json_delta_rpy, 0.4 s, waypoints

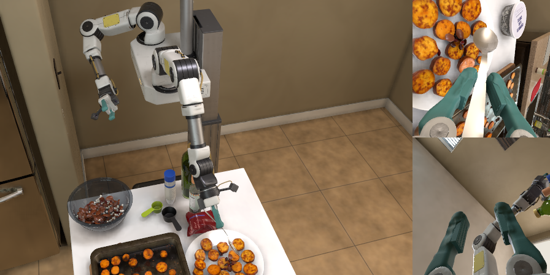R 310 211 217, 8 97 23, -45 24 -86, 30. L 32 782 144, -12 76 -64, 29 64 71, 10. Camera 370 1631 1346, -23 -70 -67, -96 28 3

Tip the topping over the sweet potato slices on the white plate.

{"right": {"position": {"x": -0.4, "y": -0.1, "z": -0.1}, "rotation": {"roll": 0.1, "pitch": 0.2, "yaw": 0.1}}, "left": {"position": {"x": -41.2, "y": 1.7, "z": 20.0}, "rotation": {"roll": 0.1, "pitch": 14.3, "yaw": -10.9}, "grip": 0.00}}
